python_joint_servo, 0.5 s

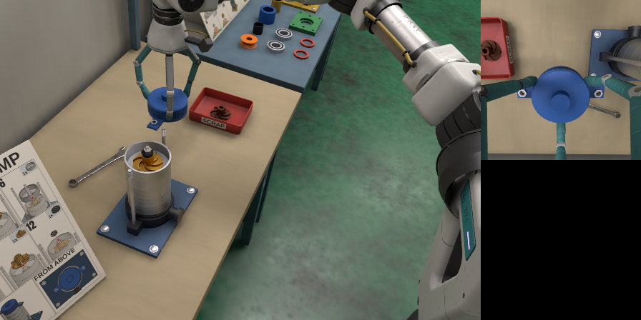R joints 113 50 -100 96 100 -91 -11, 641 -295 942, 0 0 -100, 54 84 0, 82, tips 0 -48 199, 41 24 199, -42 24 199. Torso joints 264. Base. Camera 328 430 1573, 12 -69 -71, -95 -29 12
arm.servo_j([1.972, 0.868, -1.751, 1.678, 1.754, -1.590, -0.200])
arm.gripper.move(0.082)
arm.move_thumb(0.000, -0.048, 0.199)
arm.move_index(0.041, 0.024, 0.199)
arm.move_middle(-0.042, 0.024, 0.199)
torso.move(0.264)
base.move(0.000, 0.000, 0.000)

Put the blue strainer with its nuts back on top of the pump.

arm.servo_j([2.083, 0.763, -1.688, 1.684, 1.870, -1.696, -0.063])
arm.gripper.move(0.067)
arm.move_thumb(0.000, -0.031, 0.197)
arm.move_index(0.021, 0.013, 0.195)
arm.move_middle(-0.022, 0.009, 0.195)
